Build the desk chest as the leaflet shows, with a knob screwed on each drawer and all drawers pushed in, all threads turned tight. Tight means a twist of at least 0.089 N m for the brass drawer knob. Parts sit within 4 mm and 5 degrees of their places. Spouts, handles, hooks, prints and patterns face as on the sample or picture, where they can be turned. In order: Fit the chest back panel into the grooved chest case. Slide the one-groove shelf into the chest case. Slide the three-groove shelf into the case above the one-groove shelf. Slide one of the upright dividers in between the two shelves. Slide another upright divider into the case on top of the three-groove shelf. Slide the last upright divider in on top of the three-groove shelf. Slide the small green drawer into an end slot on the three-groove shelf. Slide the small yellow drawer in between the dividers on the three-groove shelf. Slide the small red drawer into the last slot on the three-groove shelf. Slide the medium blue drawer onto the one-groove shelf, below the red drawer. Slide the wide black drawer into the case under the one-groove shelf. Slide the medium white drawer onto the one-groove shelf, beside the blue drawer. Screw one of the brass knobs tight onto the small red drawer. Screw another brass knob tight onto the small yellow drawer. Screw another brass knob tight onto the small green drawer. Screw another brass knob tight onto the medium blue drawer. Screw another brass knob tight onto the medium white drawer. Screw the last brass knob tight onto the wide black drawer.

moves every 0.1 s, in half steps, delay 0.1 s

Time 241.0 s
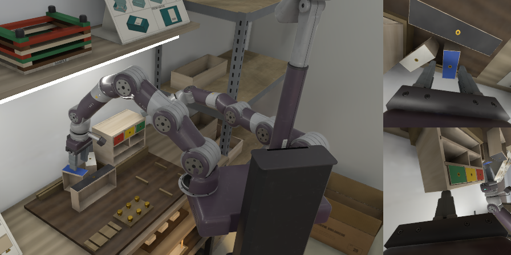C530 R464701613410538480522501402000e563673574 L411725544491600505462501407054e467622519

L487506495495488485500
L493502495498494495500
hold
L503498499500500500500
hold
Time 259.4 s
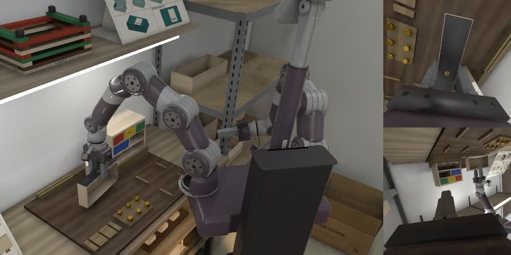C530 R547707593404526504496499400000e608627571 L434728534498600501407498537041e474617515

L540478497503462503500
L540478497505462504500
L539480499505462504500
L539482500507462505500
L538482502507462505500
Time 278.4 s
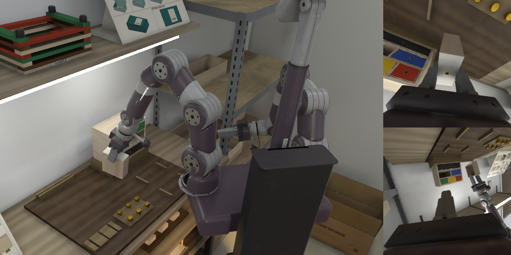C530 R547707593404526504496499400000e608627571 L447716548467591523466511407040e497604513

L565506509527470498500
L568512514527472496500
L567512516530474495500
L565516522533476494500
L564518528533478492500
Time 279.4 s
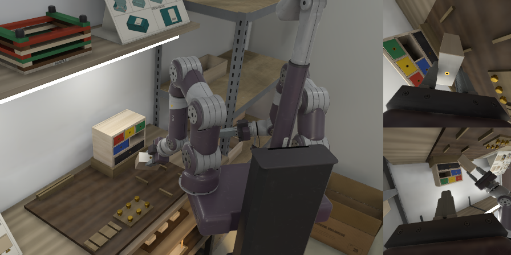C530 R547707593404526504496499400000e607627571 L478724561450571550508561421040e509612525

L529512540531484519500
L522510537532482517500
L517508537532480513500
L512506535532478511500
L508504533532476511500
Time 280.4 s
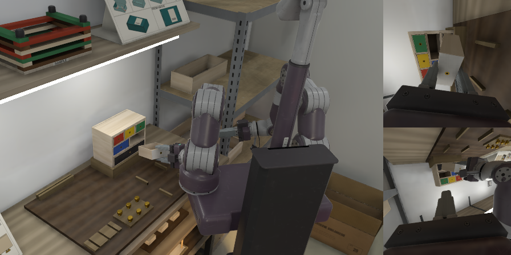C530 R548707593404526504496499400000e608626571 L485728579417525550510595470040e533643547

L488490523530476512500
L487490523526476515500
L485488520524476516500
L488490514518482514500
L492492510512488509500
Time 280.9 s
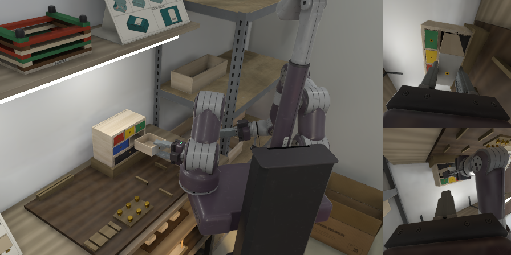C530 R548707593404526504496499400000e608627571 L481726585406504534502600495040e535654555

L496496505507494505500
L498498499
hold
hold
hold
hold
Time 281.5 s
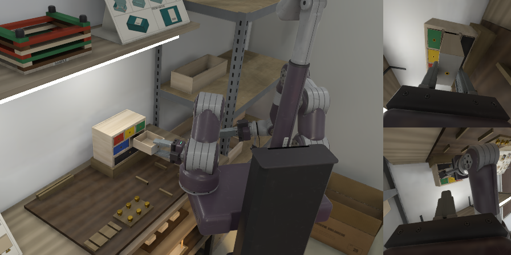C530 R548707593404526504496499400000e608627571 L481725586405499530499600499040e535658556

L498498499
hold
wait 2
L496498500
L490500504
L487500506
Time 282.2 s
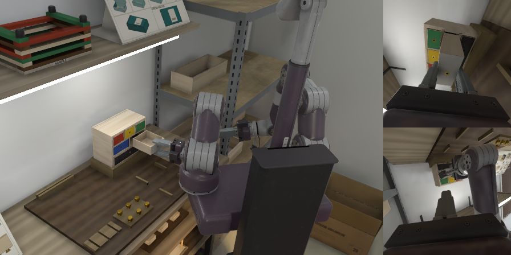C530 R548707593403526504496499400000e608627571 L480725586405499530499600499040e534657556

L488500504
hold
hold
hold
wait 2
L496496500501500498500
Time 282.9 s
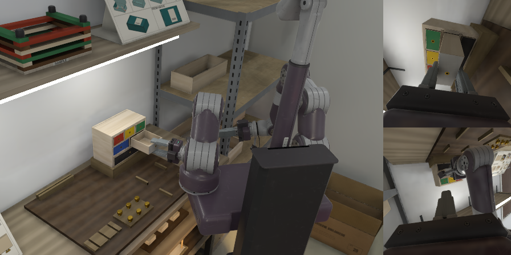C530 R548707593404526504496499400000e608627571 L478726587405500530499600499040e532658557

L492496503
L490498504
L490498503
hold
L498498499
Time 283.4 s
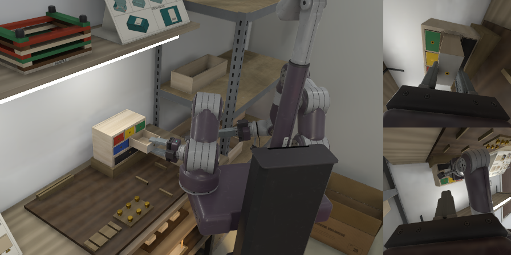C530 R548707593404526504496499400000e608627571 L476725588405500530500600500040e531657557

hold
hold
L490498504
L478498511
L467498519
L458498524
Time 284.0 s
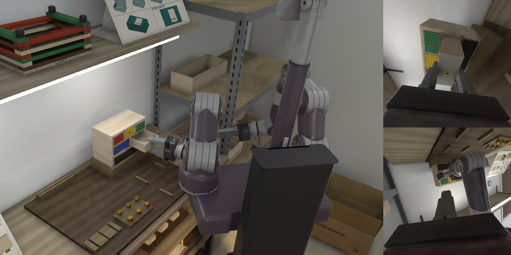C530 R548707593404526504496499400000e608627571 L473725590405500530500600499040e529658557

L455498527
L460498525
L469498518
L481498510500500500511
L492498503
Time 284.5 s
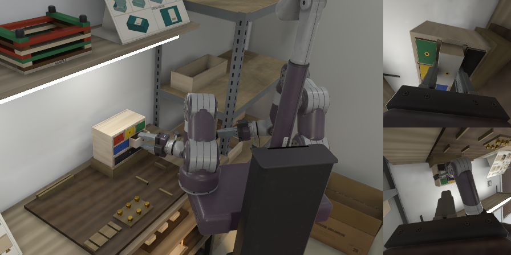C530 R547707593404526504496499400000e608627571 L463725597405500530500600499040e521659559

hold
hold
L503498497
L512498492
L522498483
L528498479
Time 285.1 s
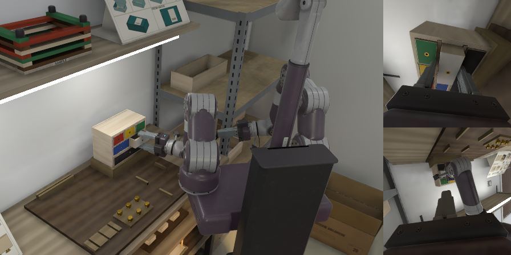C530 R547707593404526504496499400000e608627571 L464725596405500530500600499051e521659559

L528498479
L518498488
hold
hold
L499498497500500500469
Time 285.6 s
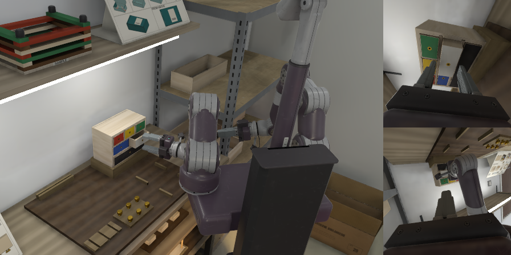C530 R548707593404526504496499400000e608627571 L468725593405500530500600499051e525658558

hold
L501498498
hold
hold
L496498500
L492498503
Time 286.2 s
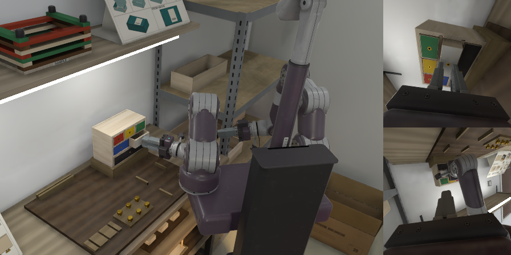C530 R548707593404526504496499400000e608627571 L468725593405500530500600499020e525658558

L486498507
L481498510
L478498513
L478498513
L480498511
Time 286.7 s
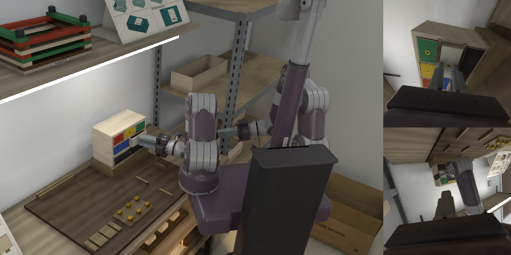C530 R547707593404526504496499400000e608627571 L464725596405500530500600499020e521659559

L484498507
L504498495
L520502478499502497500
L515516448494508489500
L497530421487512478518
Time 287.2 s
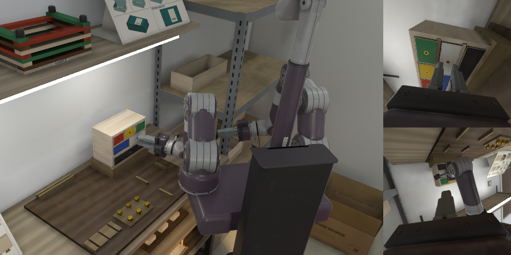C530 R547707593404526504496499400000e608627571 L464726595405502531502600498020e521658559

L489534409481514471500
L489532409480514468500
L493528415480512468500
L498524419478508468500
L502520425479506466500
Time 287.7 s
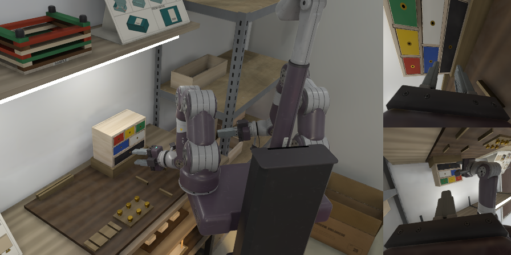C530 R547707593403526504496499400000e608627571 L462734573414532540526595481038e513648550

L504516431482504465500
L505514433482502465500
L507510438482500465500
L508508443484498464500
L508508447485498462500
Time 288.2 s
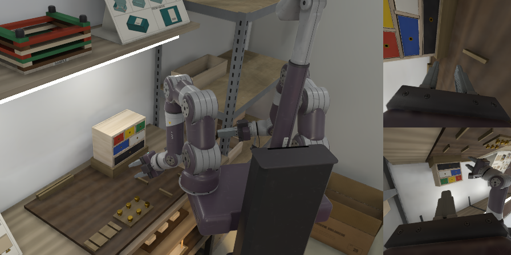C530 R547707593403526504496499400000e608627571 L463738556430563534553578466038e503634539

L509506450487496462500
L512504453487496462500
L513506458490496461500
L512506460491494462500
L511506461491494462500
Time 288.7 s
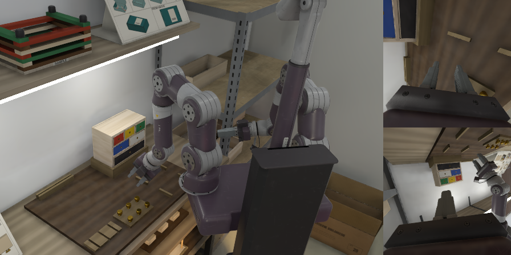C530 R547707593403526504496499400000e608627571 L465741544455586525576552461038e496622527

L513506462491494462500
L511506461486494464500
L509508461481494467500
L510508463478496468500
L509508467478498470500
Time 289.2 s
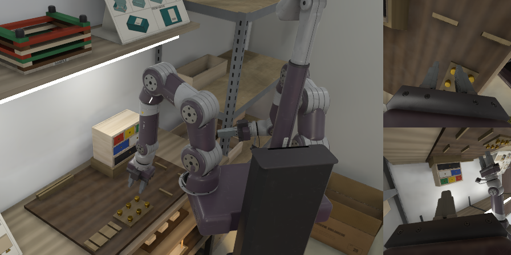C530 R547707593404526504496499400000e608627571 L468743535484598513590520461038e489618520

L507506473484500476500
L503504482491500486500
L502502490497500492500
hold
hold
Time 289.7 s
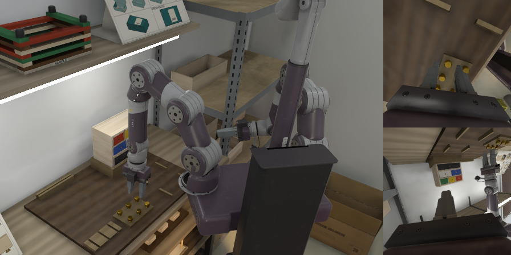C530 R547707593404526504496499400000e608627571 L469745530499600501592502460038e479617523

hold
hold
hold
L500504500500506500495
L501510498497510501500
L503520499497514501500
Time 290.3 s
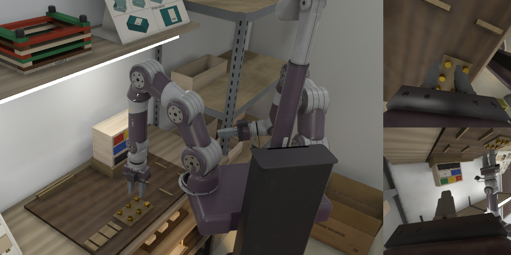C530 R547707593404526504496499400000e608627571 L469745530499600501591502459034e479618524

L504526500498516499500
L503528499
L503524499
L501514498
hold
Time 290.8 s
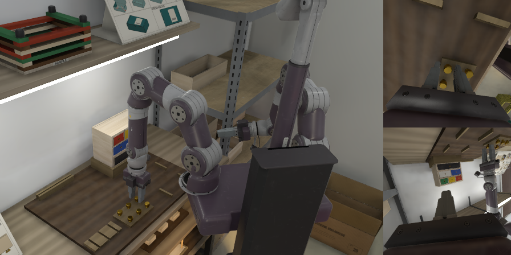C530 R547707593404526504496499400000e608627571 L469752530499600500587500451033e479625524

hold
L503498499499500502467
hold
hold
hold
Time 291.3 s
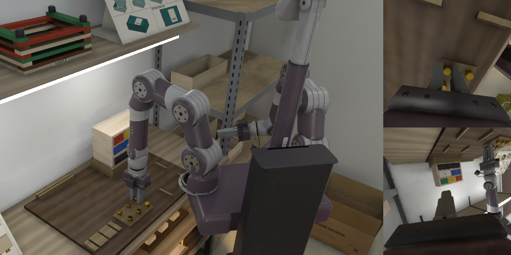C530 R547707593404526504496499400000e608627571 L470752530499600499587501451019e481626523

hold
hold
hold
L500482500
L500466500
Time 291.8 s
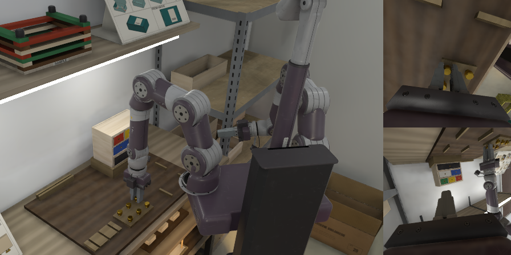C530 R547707593404526504496499400000e608627571 L470752530499600499587501451019e481626523

L498452506505498504500
L497446514510496508500
L493454527516492515500
L488464540522488520500
L487472549528486522500
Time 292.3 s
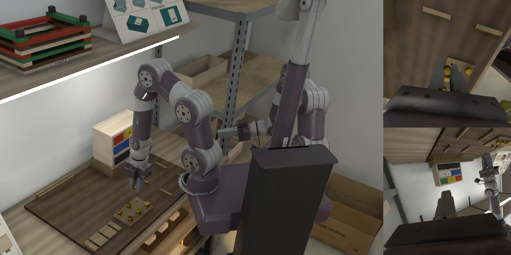C530 R547707592404526504496500400000e608627571 L468741535490599507589512455019e485615521

L487474549530486523500
L488474545530486523500
L487472542530484523500
L488474540530484521500
L489474539531486519500
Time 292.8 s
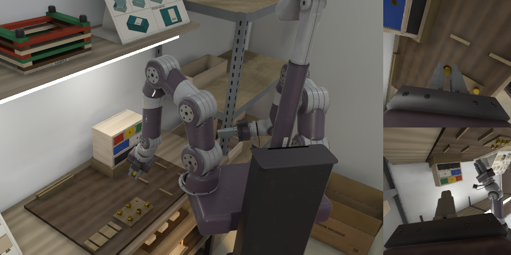C530 R547707593404526504496499400000e608627571 L464734547469590529588539474019e491612522

L490476537532486517500
L490476537533486515500
L490476535535486516500
L489476532535488516500
L490476530532486517500
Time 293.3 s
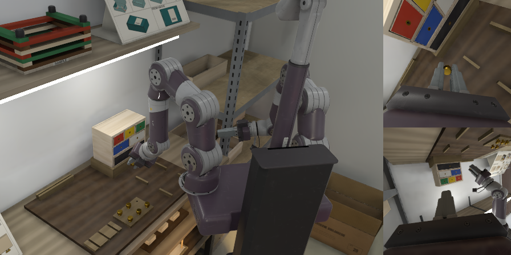C530 R547707593404526504496499400000e608627571 L461728557451573548583556499019e493615524

L489476528529486520500
L490476526528486522500
L488478523530486523500
L489478522530486523500
L490478520530486521500
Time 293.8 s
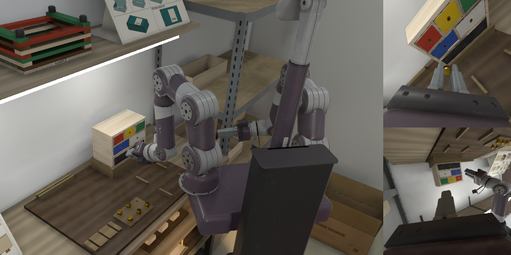C530 R547707593404526504496499400000e608627571 L458722564434549557570567525019e495623531

L491476518531486519500
L491478516534486518500
L491478516534488518500
L490478513534488518500
L489478511533488515500
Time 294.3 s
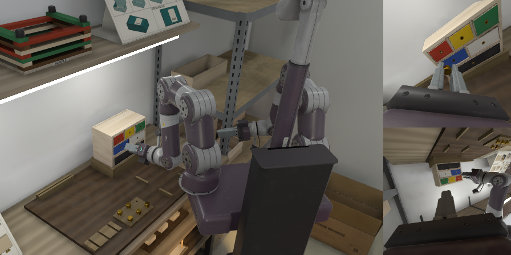C530 R547707593404526504496499400000e608627571 L455717568421520558555566552019e499635538

L493480508531490515500
L496484505523492512500
L497488503516496509500
L500492500509498504500
hold
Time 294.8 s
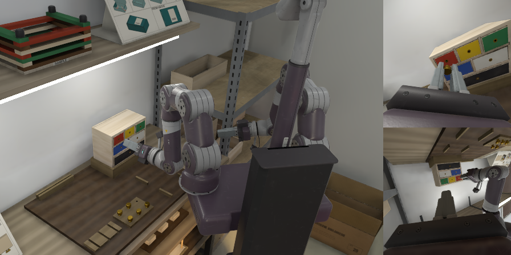C530 R547707593404526504496499400000e608627571 L454713570416500555544558568019e501644542

L501498498
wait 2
L497498501503500497500
L491498505509500495500
L481498510517500490500
L476498512521498485500
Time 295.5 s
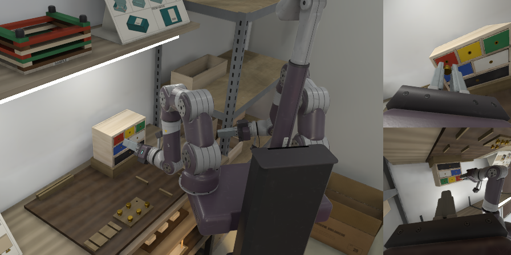C530 R547707593404526504496499400000e608627571 L453713571416499554545555570019e500644542

L477498510520498487500
L481498510517500490500
L487498506511500494500
L492498503506500496500
L494498504503500497500
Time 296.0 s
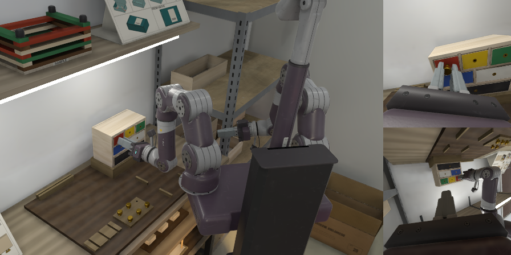C530 R547707593404526504496499400000e608627571 L447713574416499554549538578019e497644541

L494498504503500497500
hold
L500498500503502499500
hold
hold
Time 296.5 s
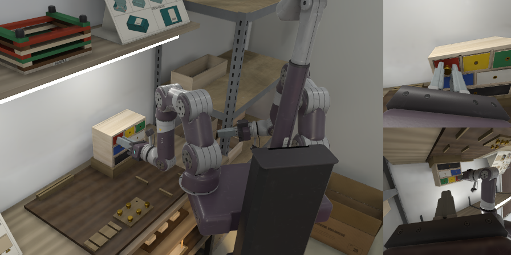C530 R548707593404526504496499400000e608627571 L446713574415500553550535579019e497644541

L506498496
L515498489
L521498485
L526498484
L523498486
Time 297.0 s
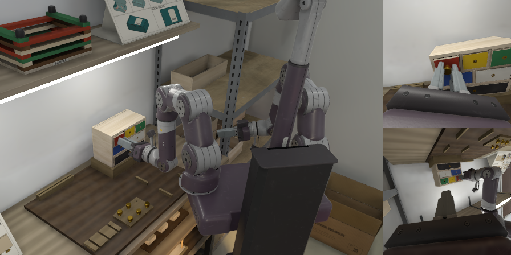C530 R547707593404526504496499400000e608627571 L448713573416500554550535579019e498644541

L520498489
L511498494
L506498496
L503498499
hold
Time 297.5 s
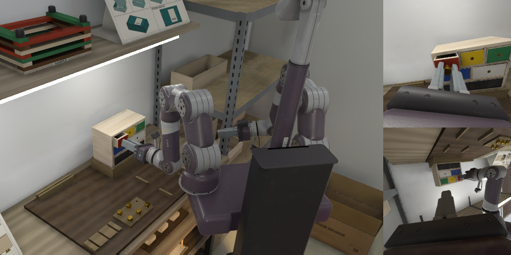C530 R547707593404526504496499400000e608627571 L452713571416500554550535579019e500644542

hold
hold
L504498500
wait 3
L493498506497502503500
L485498511494502504500
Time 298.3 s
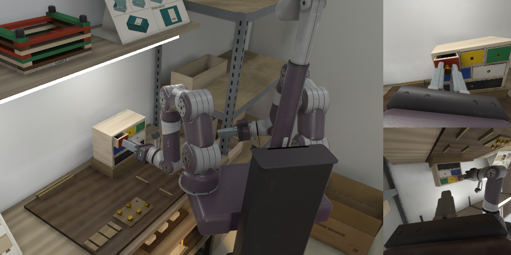C530 R547707593404526504496499400000e608627571 L452713571416500553550535579019e501644542

L480498513
L480498513497502501500
L485498511500502500500
L491498507504502500500
L496498505505502498500
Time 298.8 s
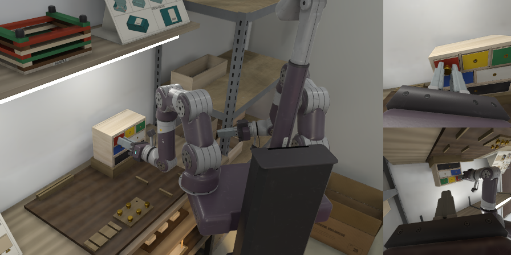C530 R547707593404526504496499400000e608627571 L447713574416499554550538578019e497644541

L496498505505502498500
hold
hold
hold
L508498497500502500500
L515498489
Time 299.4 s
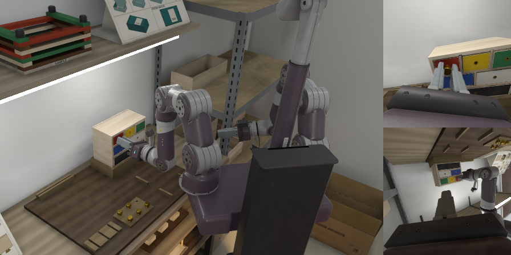C530 R547707593404526504496499400000e608627571 L446713575416499554550535579019e497645541

L523498486
L526498484
L523498486
L520498489
L512498492
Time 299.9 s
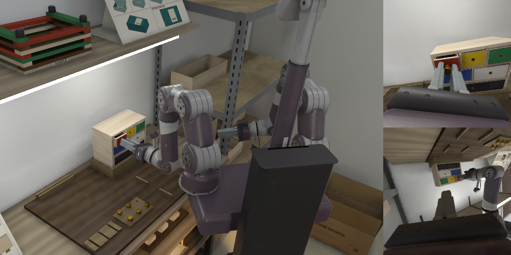C530 R547707593404526504496499400000e608627571 L451713572416499554550535579019e499645541

hold
hold
L493498506497502501500
L485498511495502502500
L481498516495502502500
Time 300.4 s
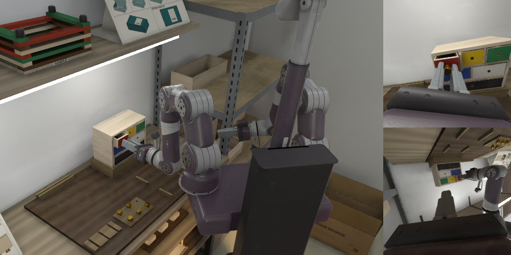C530 R547707593404526504496499400000e608627571 L452713571416499554550536579019e500645541

L483498515
L487498512
L493498508503502499500
L493498506505502498500
L495498507506502496500
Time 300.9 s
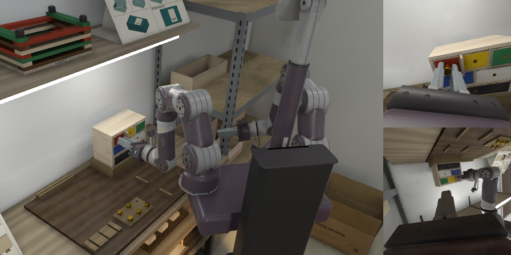C530 R547707593404526504496500400000e608627571 L447713574416499554550538578019e497644541

hold
hold
hold
L508500497
L516500491500502500500
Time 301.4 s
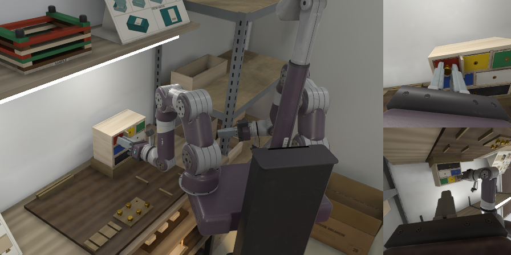C530 R547707593404526504496500400000e608627571 L446713575416499554550535579019e497644541

L523498486
L528498483
L526498484
L520500489
L514500493
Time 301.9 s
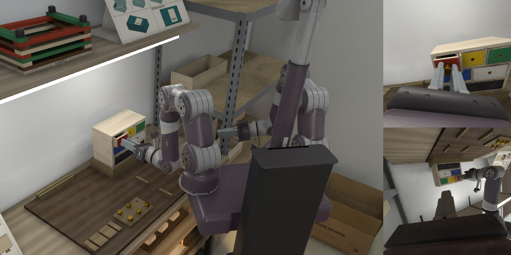C530 R547707593404526504496499400000e608627571 L451713571416499554550535579019e500644541

hold
hold
hold
L496498505
L487498510
L482498512
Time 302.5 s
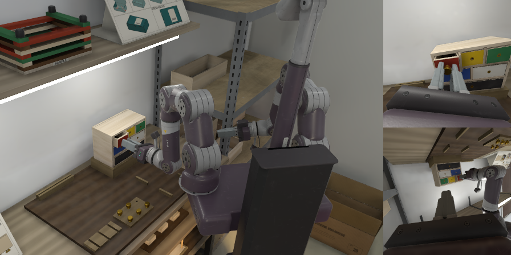C530 R547707592404526504496500400000e608627571 L451713571416499554550535579019e500644542

L481500514
L485498511
L491498507
hold
hold
